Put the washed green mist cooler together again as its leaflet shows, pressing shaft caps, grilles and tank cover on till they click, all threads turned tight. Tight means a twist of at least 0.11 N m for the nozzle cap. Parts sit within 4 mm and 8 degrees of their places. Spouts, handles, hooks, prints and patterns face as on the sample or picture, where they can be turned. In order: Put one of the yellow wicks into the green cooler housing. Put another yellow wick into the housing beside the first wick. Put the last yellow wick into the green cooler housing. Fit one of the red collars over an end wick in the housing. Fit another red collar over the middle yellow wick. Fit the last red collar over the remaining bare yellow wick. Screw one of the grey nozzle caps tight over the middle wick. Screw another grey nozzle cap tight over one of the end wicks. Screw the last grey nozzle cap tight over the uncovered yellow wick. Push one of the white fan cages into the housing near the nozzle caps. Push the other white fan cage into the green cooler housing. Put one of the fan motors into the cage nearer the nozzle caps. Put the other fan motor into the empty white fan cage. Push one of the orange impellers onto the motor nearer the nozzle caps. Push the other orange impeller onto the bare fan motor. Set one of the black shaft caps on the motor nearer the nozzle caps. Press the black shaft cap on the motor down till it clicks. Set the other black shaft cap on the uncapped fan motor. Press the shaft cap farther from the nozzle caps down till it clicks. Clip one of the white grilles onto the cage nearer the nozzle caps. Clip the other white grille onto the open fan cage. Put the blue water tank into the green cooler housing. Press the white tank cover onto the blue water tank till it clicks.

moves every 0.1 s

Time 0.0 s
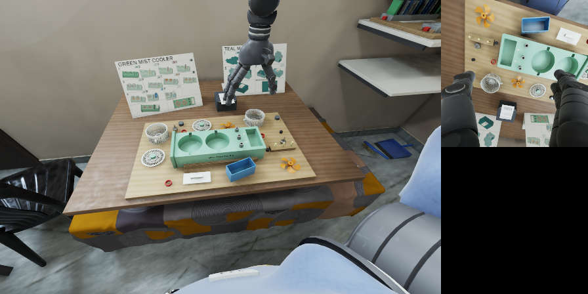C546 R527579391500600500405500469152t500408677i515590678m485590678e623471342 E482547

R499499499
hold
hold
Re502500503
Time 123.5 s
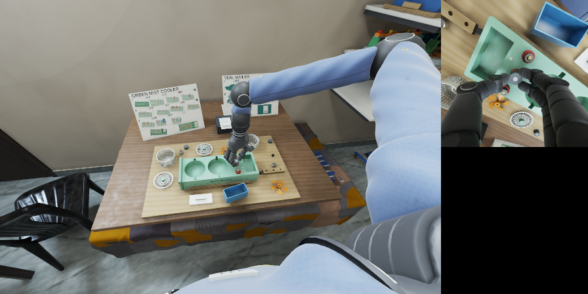C546 R519667385500600500415500447016t500479676i515517678m485518677e619543375 E482547

R499501498500550501500e506508497
R499501498500549500500
R498500498500549500500
R498500498500549500500e502508499
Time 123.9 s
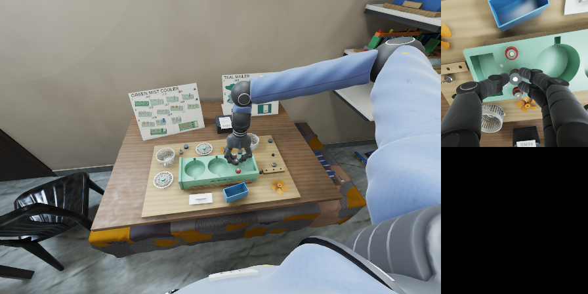C547 R519666385500600500401500517016t500479676i515517678m485518677e620546374 E482547

R498501498500549500500
R498501498500549500500e503506499
R499500498501550500500
R499500499501550500500
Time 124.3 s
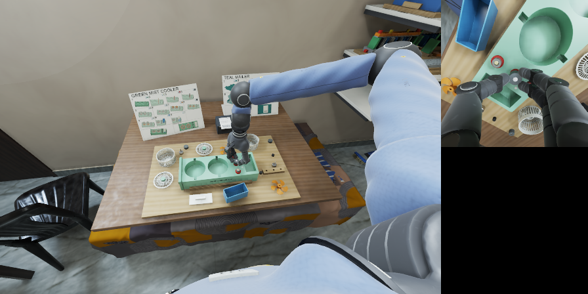C546 R519667384500600500438500578016t500479676i515517677m485518677e620548374 E482547

R498501499500549500500e504506499
R499501499500537501500
R499500499500517500500
hold
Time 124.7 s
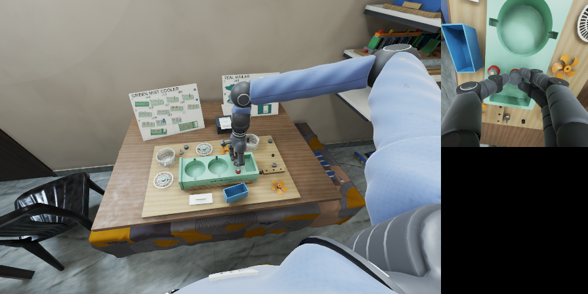C546 R519667384500600500475500597016t500479676i515517677m485518677e621550374 E482547

hold
Ri500493498m500494499
Rt500505498i500497499m500497499e502498499
R499500499501499500500t500499500i500501500m500500499e500492500
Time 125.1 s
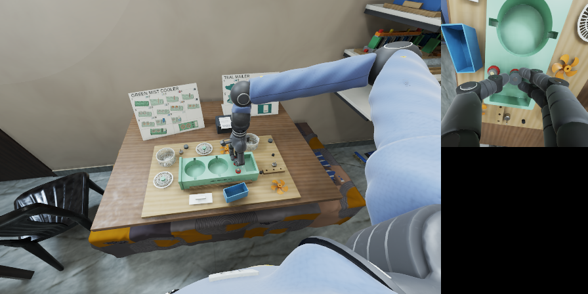C546 R519666384500600500475500597017t500478676i515517677m485518677e620547374 E482547

Rt500498500i500502500m500502500e500492500
R499499499500499500500e500491500
R500495498500499500500e501492499
R500489498500499500500
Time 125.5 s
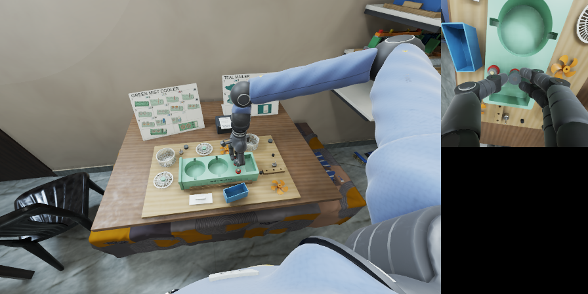C547 R519666384500600500473500596021t500476676i515519678m485520677e619545374 E482547

R500488497500499500500
R500489497500497500500t500501500i500503500m500501500
R500492498500488500500m500502500
R500497499500477500500t500500501
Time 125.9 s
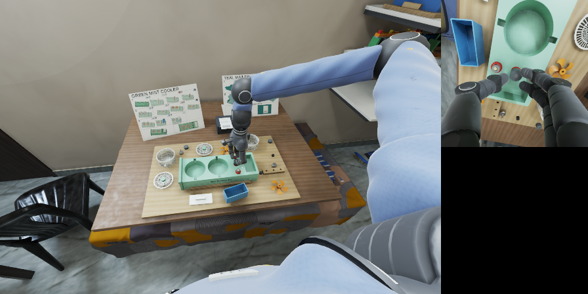C547 R519663384500600500461500592022t500477676i515521678m485521677e620543374 E482547

R500499500500466500500e500496499
R500499500500457500500i500501500
R500498500500453500500m500501501
R501498499500452499500e502497499
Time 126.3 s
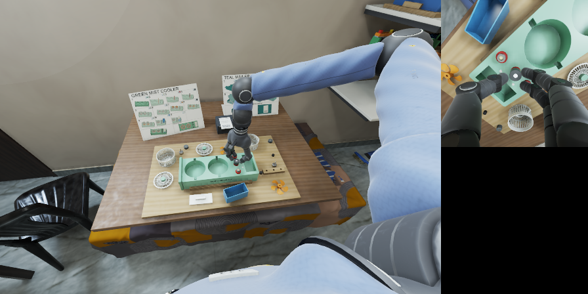C547 R520663384500600500414500551023t500476677i515522678m485523678e620541374 E482547

R500499499500452499500
R499499500500452500500e498495500
R499498501500452500500
R499498500500453500500
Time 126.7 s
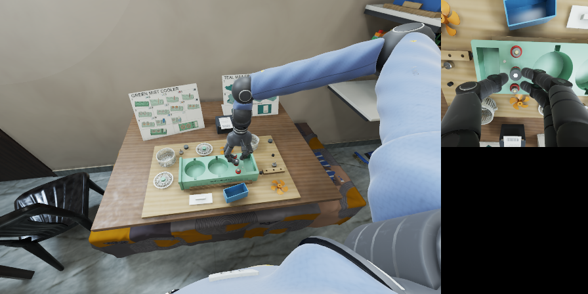C547 R520663385500600500402500481024t500476677i515522678m485523678e619538374 E482547

R499499499500453500500e499497500
R499499500500452500500
R499498500500452500500e498495500
R498499500500452500500
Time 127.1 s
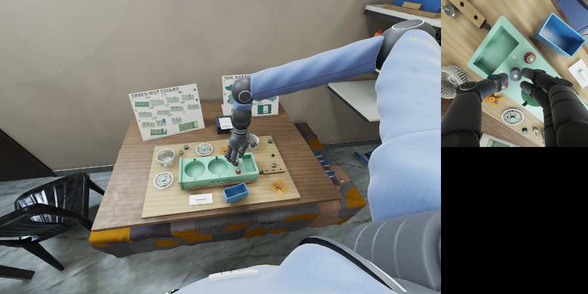C547 R519663385500600500439500421024t500476677i515522678m485523678e618536374 E482547

R498498500501453500500e497495500
R498498499501453500500
R498498499500453500500
R498499499500453500500
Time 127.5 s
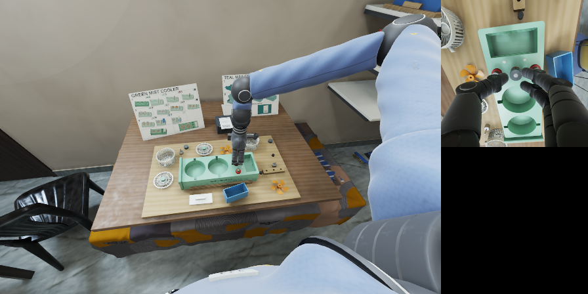C547 R519663385500600500505500400024t500476677i515522678m485523678e617534375 E482547

R498499499500454500500
R498499498500453500500
R498498498500452500500
R498498498500452500500
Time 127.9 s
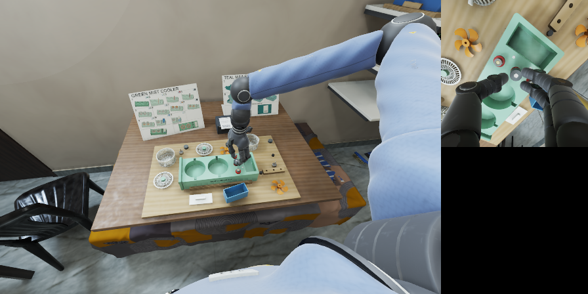C547 R518663385500600500569500428024t500476677i515522678m485523678e616533375 E482547

R498498498500453500500e498495500
R499499497501453500500
R499499497501452500500e497495500
R499498497500452500500
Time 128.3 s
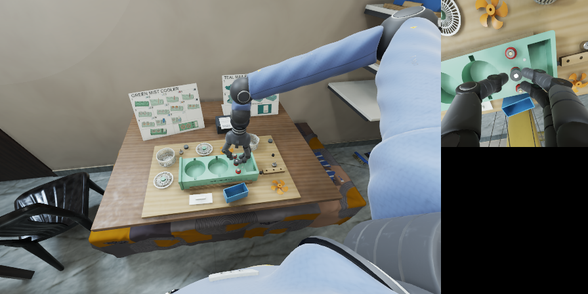C547 R518663385500600500600500491024t500476677i515522678m485523678e615530375 E482547

R499498498500453500500
R500499497500452500500e499493499
R500499497500462500500
R499498498500481500500
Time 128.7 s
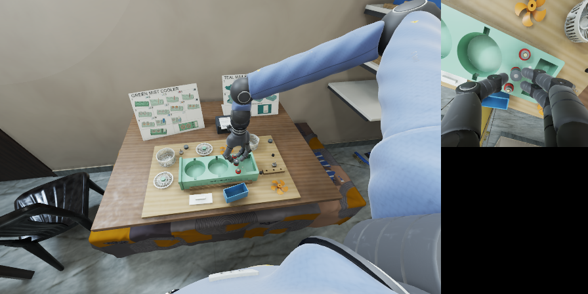C547 R518663384500600500587500549024t500476677i515522678m485523678e614527375 E482547

hold
hold
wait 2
Rt500506500i500496501m500494500
hold
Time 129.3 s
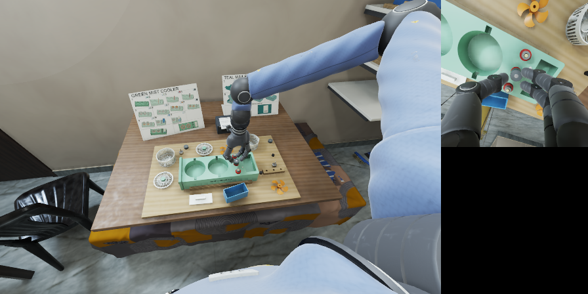C547 R518663384500600500587500549022t500478677i515522678m485522678e614527375 E482547

R499499499500501499500t500506500i500495500m500494500
Rt500501499i500498499m500498499
Rt500507497i500494498m500495498
R500500499t500501500i500497500m500498500
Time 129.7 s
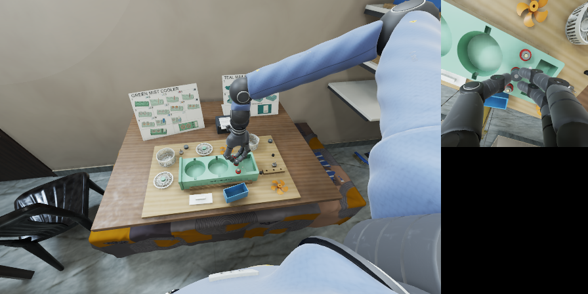C547 R518663384500600500587500549010t500484676i515517678m485516678e613527375 E482547

R500503499500501500500t500505499i500497499m500496499
R499505499500503500500t500510496i500493497m500492497
R499503499500512500500t500498501i500500501m500500501
R499502499500523500500t500495502m500503502
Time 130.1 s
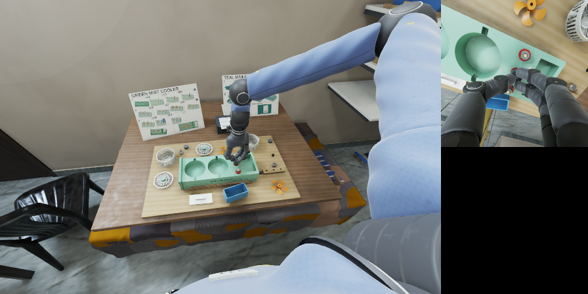C547 R518664385500600500591500542000t500491674i515511676m485510676e613528376 E482547

R499502499501535500500t500493503i500504503m500505503
R500502500501544500500m500505503e506510499
R500503500500548501500i500505503m500506503
R500503500500549501500i500505503e504510499
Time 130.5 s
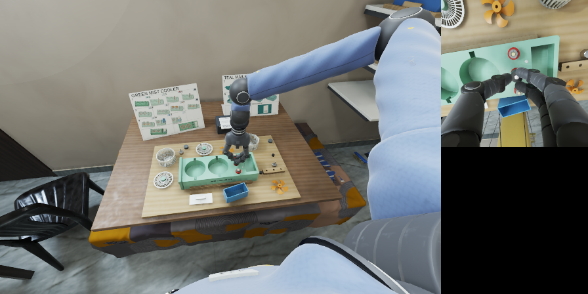C546 R518664385500600500600500492005t500484677i515512677m485512677e615531376 E482547

R500503499500549500500i500506503m500506503
R500503499500549500500m500507503
R501504498500549500500i500507503e505511499
R501504498500550500500e504508499
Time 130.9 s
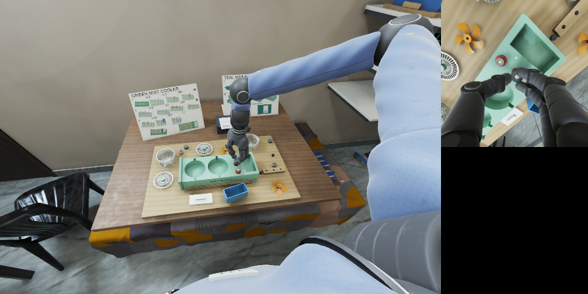C547 R518664386500600500569500428006t500484677i515512678m485513678e616534375 E482547

R501504497500549500500m500507503e504510499
R500504497500549500500i500508503m500508503e505512499
R500504497500549500500e505512499
R500504497501549501500i500509503e508511497
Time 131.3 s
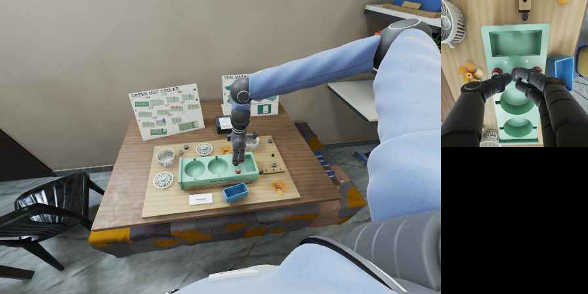C546 R519664386501600500495500400006t500484677i515512678m485513678e617537375 E482547

R500504497501549501500m500509503e507511497
R500504497500549500500i500509503e504511499
R499504497500549500500m500509503e502510500
R499504496500549500500m500510503e504510499
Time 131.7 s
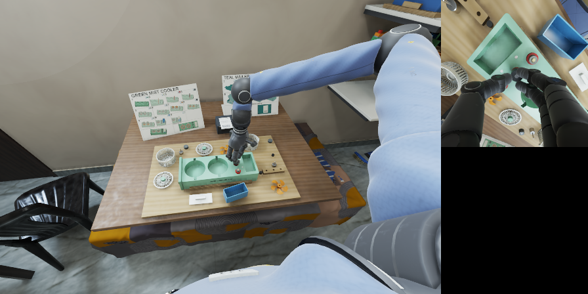C546 R519664386500600500429500429007t500484677i515513677m485513677e619539375 E482547

R499503496500548500500i500510503e506511498
R499503497500549500500e503509499
R498504497500550500500
R498504497501549500500m500510504
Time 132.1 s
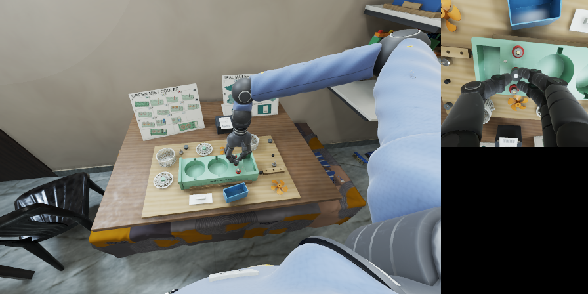C546 R519664385500600500400500493010t500484677i515514677m485519679e620542374 E482547

R499503497501549500500i500509504m500499500e502508499
R499503497500549500500i500510505m500494498
R499503497500549500500i500511505m500493498
R499503497500549500500m500495498e502508499
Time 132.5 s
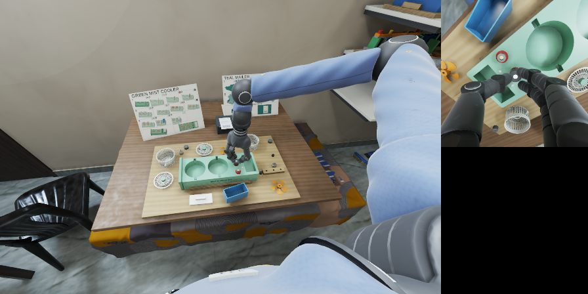C546 R519664385500600500421500561009t500484677i515513677m485517679e621545374 E482547

R498503498500549499500
R498503498500549499500i500512505
R498500498500537500500e501502499
R499496498500517500500e501492499
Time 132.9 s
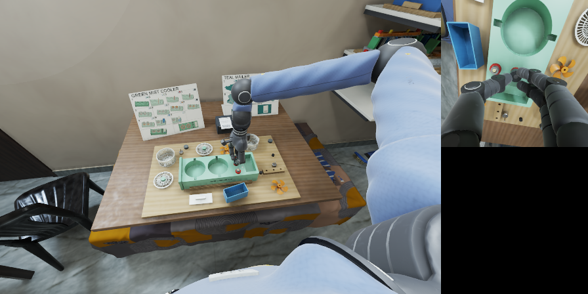C546 R519663384499600500475500597009t500484677i515514678m485516678e621545374 E482547

R499495499500497499500i500512505e498486501
R499497499500483499500i500506503e495486502
R499499499500470500500i500494498
R501498499500459500500i500491496e503495498
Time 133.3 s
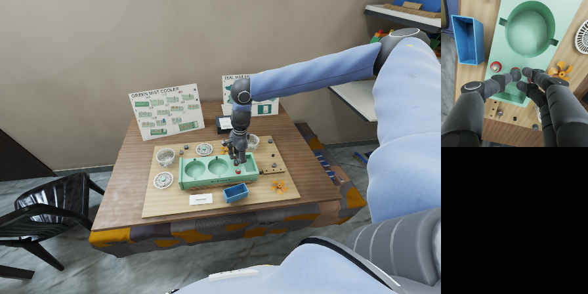C547 R519663384500600500454500589013t500484677i515523682m485515678e620541374 E482547

R502498499500454500500i500492496
R500498500500452500500i500496498e502495499
R499498500500452500500
R499499500500452500500
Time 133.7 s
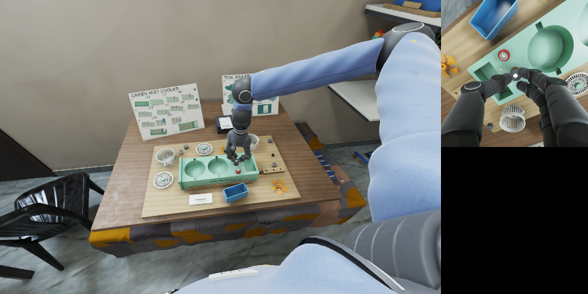C547 R519663384500600500407500538009t500484677i515515678m485515678e619538374 E482547

R500499500500451500500e501496499
R500499500501451500500
R499498500501451500500e498494500
R499498500500451499500
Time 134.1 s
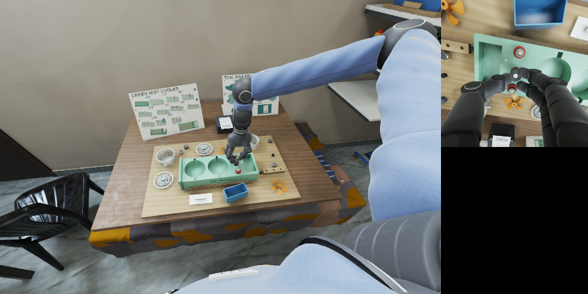C547 R519663385500600500406500466009t500484677i515515678m485515678e618535374 E482547

R498498501500452499500
R498500500500453500500
R499499500500454500500
R499499499500455500500
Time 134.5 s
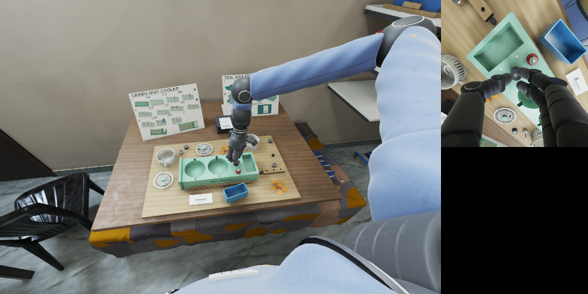C547 R519663386500600500451500413009t500484677i515515678m485515678e617534374 E482547

R498499499500454500500
R498498499500452500500e498496500
R498498498500452500500
R497498498500452500500
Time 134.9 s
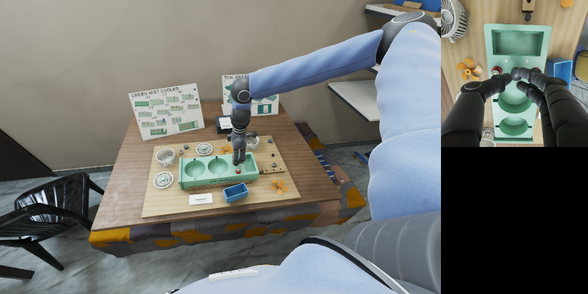C547 R519663386500600500519500402009t500484677i515515678m485515678e616532375 E482547

R498499498500452500500e499493500
R498499498500452500500
R498498498500452500500
R498498498500451500500e499495500
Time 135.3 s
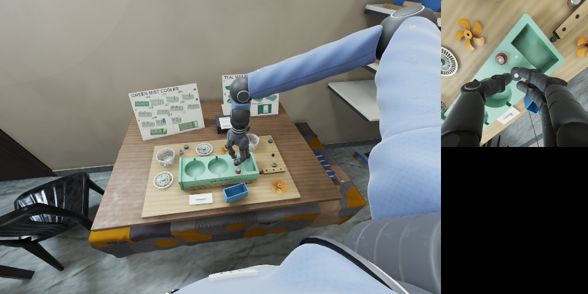C547 R518663385500600500579500439009t500484677i515515678m485515678e614530375 E482547

R499499498500451500500
R499499497501451500500e498495500
R500499497500451500500
R500498497500452500500e499494499
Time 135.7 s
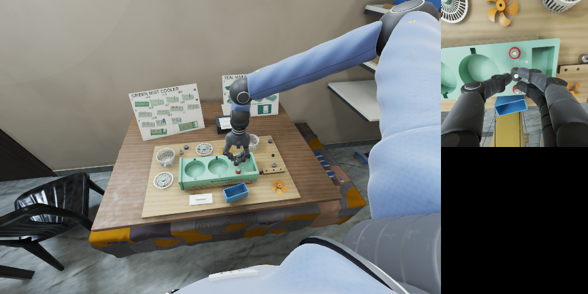C547 R518663385500600500600500508009t500484677i515515678m485515678e613527376 E482547

R499498497500455500500
R499498498500472500500
R499499498500490500500
hold
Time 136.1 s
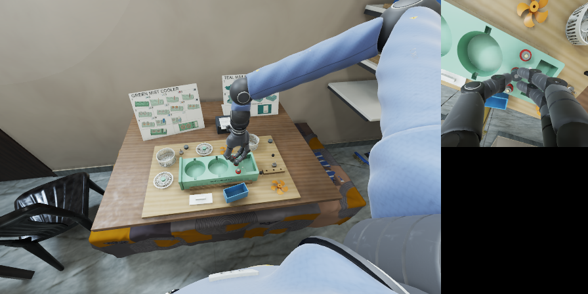C547 R518663384500600500587500549009t500484677i515515678m485515678e612525375 E482547

hold
R500503499500502500500
R500506499500504500500e506515500
R499505499500512500500e509522500
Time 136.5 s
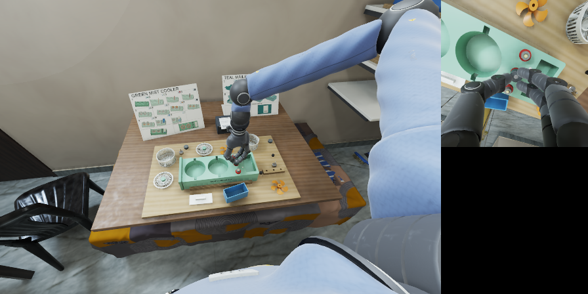C547 R518664385500600500588500547008t500484677i515515678m485515678e613527376 E482547

R499504499500523500500
R499503499500535500500m500500501
R499503500500544500500
R499503500500548501500e507511498
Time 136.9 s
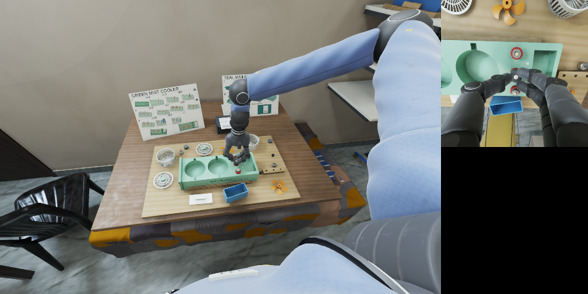C546 R518664385501600500600499501008t500484677i515514677m485514677e614532376 E482547

R499503499500549501500i500501502
R499503499500550501500
R499504500500550500500m500500502e506510499
R499504499501549500500e503509500
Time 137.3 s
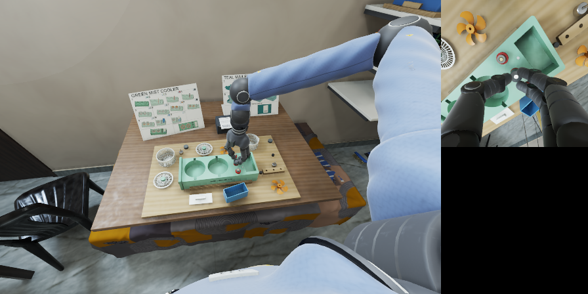C546 R518664386501600500575499434008t500484677i515514678m485514678e616535376 E482547

R499504499501547500500m500500501e506508499
R500504499501547501500m500501501e504503498
R500504500501549501500m500502501e504504498
R500504500501549501500e505508498
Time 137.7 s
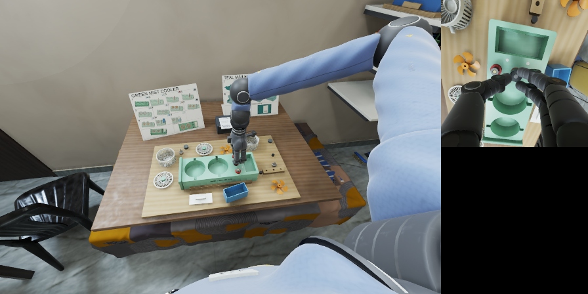C546 R519664386501600500515500401008t500484677i515515678m485513678e616535376 E482547

R500504499501549501500m500503501e506510498
R500504499501549501500e508511497
R500504499501550500500i500501501e507511498
R500504499501549500500e506511498
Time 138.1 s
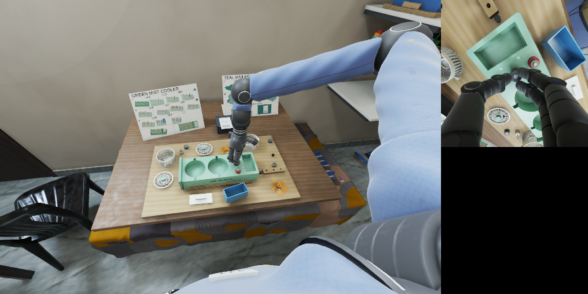C546 R519664386500600500453500412007t500484677i515514678m485513678e618538375 E482547

R499504499501549500500m500504502e504510499
R500504499501549500500i500502501e504509499
R500504499501549500500m500505502e503508499
R500504498501549500500e505511498
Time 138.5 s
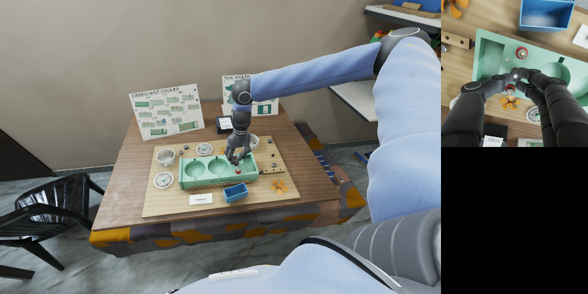C546 R519665385500600500404500474007t500484677i515514678m485512677e619541375 E482547

R500504498501549500500m500506502e505511498
R500504498500549500500i500503502m500507502e502510499
R499503498500549499500i500504502e500508501
R499503498500550499500m500507503
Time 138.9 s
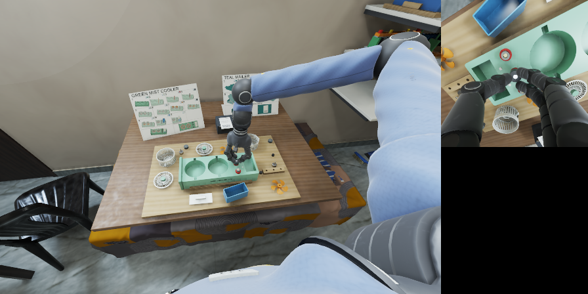C546 R519664385500600500410500544007t500484677i515513677m485514677e620543374 E482547

R499504498500550500500e502508499
R499503498500549500500i500506503m500507503e502507499
R499503498500549499500
R499501499500538499500e499504501
